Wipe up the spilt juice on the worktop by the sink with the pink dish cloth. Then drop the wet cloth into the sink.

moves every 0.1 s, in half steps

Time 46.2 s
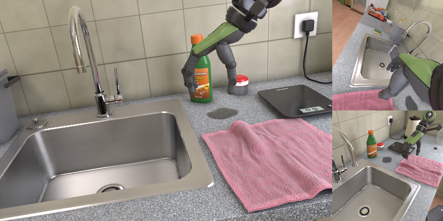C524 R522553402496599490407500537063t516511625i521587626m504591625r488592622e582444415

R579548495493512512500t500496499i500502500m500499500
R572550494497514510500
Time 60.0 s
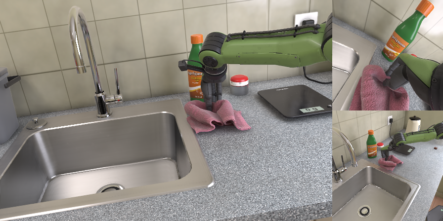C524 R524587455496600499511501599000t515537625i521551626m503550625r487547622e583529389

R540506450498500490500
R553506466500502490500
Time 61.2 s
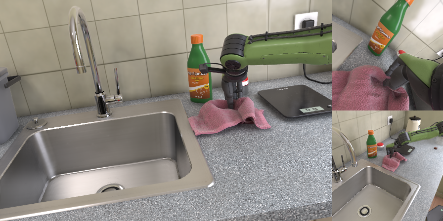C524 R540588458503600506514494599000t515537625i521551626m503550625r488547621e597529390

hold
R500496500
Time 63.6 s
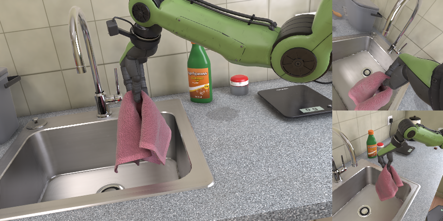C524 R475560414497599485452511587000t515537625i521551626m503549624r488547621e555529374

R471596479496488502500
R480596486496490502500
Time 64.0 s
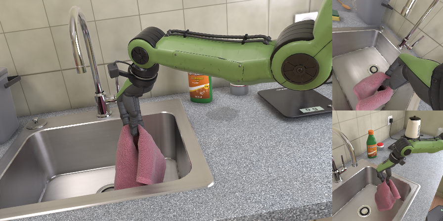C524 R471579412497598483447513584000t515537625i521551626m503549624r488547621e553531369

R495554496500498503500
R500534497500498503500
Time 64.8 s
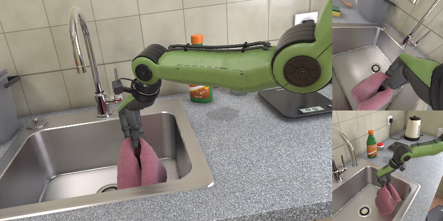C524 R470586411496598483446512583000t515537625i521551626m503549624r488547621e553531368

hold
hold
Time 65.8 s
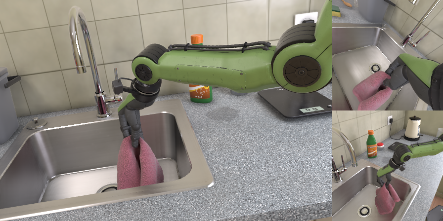C524 R470586411496598483446512583004t515538623i522557626m504557624r487558622e553531368

Rt500487500i499515499m500515501r501512500
Rt500488501r500507500
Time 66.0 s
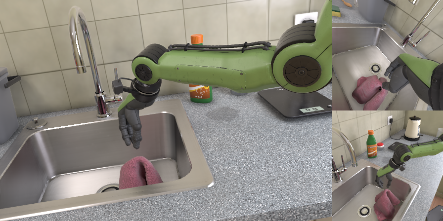C524 R470585411496598483445512583024t515528624i521566625m504567625r488566622e553531368

Rt500496500i500503499m500503500
Ri500499500m500499500
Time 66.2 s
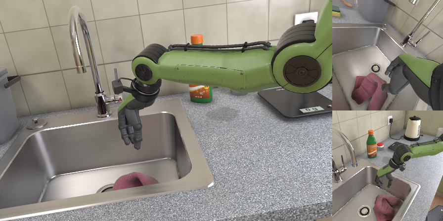C524 R470585411496598483445512583028t515525624i521568625m504568625r487567622e553531368

R500490500t500493500i500506500m500507500r500508500
R501472498t500484500i500516500m500516500r500513500
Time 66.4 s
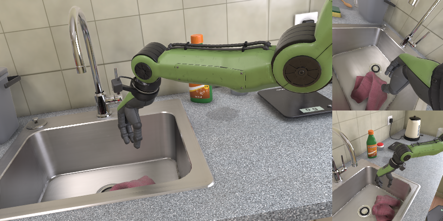C524 R470584411496598483446512583034t515522624i521571625m504572625r487571622e553531368

R511452493503500500500t500477500i500523500m500521500r500519500
R521436486t500480500i500520500m500519500r500517500
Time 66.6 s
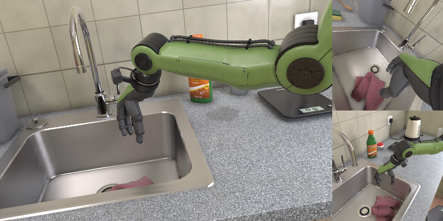C524 R472578410496599484445511583064t515508624i521587625m504586625r487584622e555532368

R531430481503500497500r500515499
R537434476503500497500
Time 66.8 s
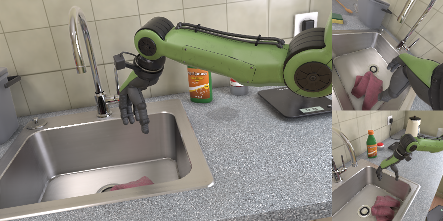C524 R476570408496599485446510583079t515500624i521594625m504593625r487593622e558534368

R536446475i500501500
R528462479500500497500r500501500
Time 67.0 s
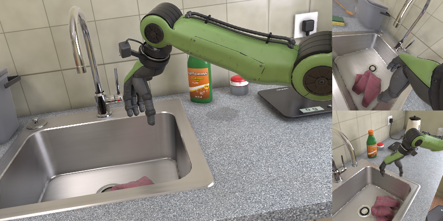C524 R480565406497599486446510583080t515499624i521594625m504594625r487595621e561536368

R516478487500500497500
hold
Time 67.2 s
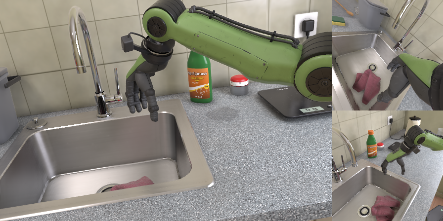C524 R481563405497599486446510583080t515499624i521594625m504594625r487595621e562536368

hold
hold
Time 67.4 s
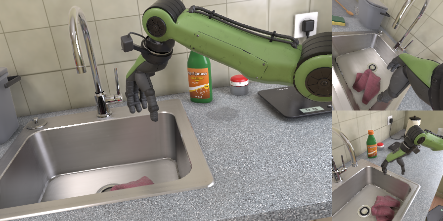C524 R481563405498599486446511583080t515499624i521594625m504594625r487595621e562536368

hold
R501500498
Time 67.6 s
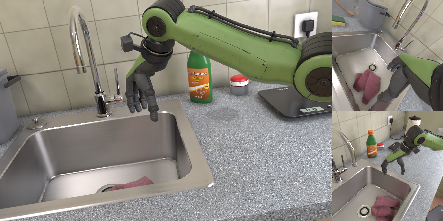C524 R481563405498599486446511583080t515499624i521594625m504594625r487595621e562536368

hold
hold
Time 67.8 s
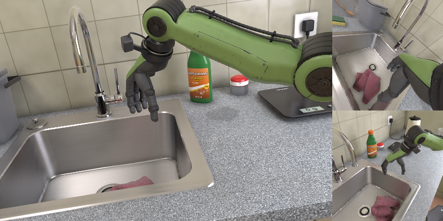C524 R481563405498599486446511583080t515499624i521594625m504594625r487595621e562536368

hold
hold
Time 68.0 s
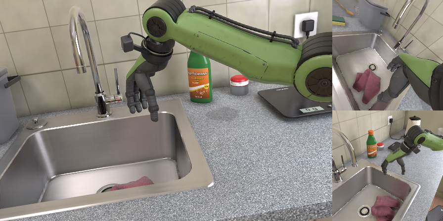C524 R481563405498599486446511583080t515499624i521594625m504594625r487595621e562536368

hold
hold
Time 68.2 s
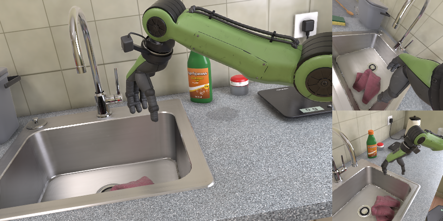C524 R481563405498599486446511583080t515499624i521594625m504594625r487595621e562536368

hold
hold
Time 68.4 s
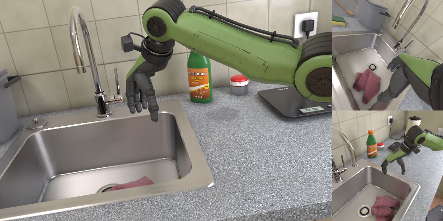C524 R481563405498599486446511583080t515499624i521594625m504594625r487595621e562536368

hold
hold
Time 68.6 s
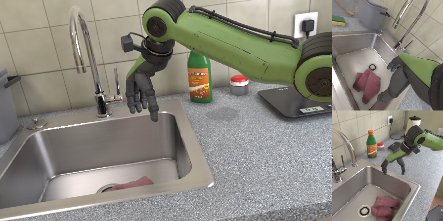C524 R481563405498599486446511583080t515499624i521594625m504594625r487595621e562536368

done
